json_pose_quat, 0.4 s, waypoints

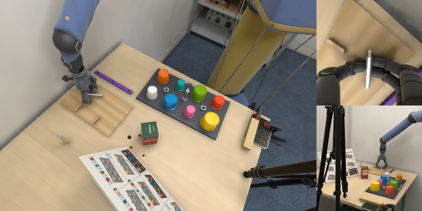R 359 -992 12, 0 1 -100, -100 -6 0, 12, tips 0 -19 158, 15 16 160, -15 15 160. Base. Camera 831 -669 783, -49 4 -87, -4 100 7
{"arm": {"position": [0.359, -0.992, 0.012], "rotation": [0.003, -0.727, 0.687, 0.004], "gripper": 0.012, "thumb": [0.000, -0.019, 0.158], "index": [0.015, 0.016, 0.160], "middle": [-0.015, 0.015, 0.160]}, "base": [0.000, 0.000, 0.000]}

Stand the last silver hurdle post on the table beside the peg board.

{"arm": {"position": [0.365, -0.995, 0.056], "rotation": [-0.015, -0.727, 0.687, -0.014], "gripper": 0.000, "thumb": [0.000, -0.016, 0.157], "index": [0.015, 0.013, 0.159], "middle": [-0.015, 0.013, 0.159]}}
